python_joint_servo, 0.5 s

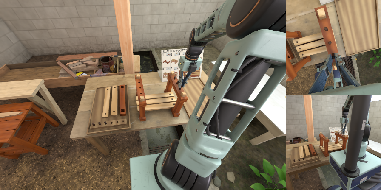R joints 39 20 19 103 -8 58 -18, 454 -192 992, 0 0 -100, 0 -100 0, 13. Torso joints 324. Base. Camera -3 124 1458, 65 -10 -75, -15 -99 0
arm.servo_j([0.688, 0.349, 0.324, 1.794, -0.133, 1.018, -0.308])
arm.gripper.move(0.013)
torso.move(0.324)
base.move(0.000, 0.000, 0.000)

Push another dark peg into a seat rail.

arm.servo_j([0.690, 0.328, 0.326, 1.766, -0.122, 1.067, -0.319])
arm.gripper.move(0.020)
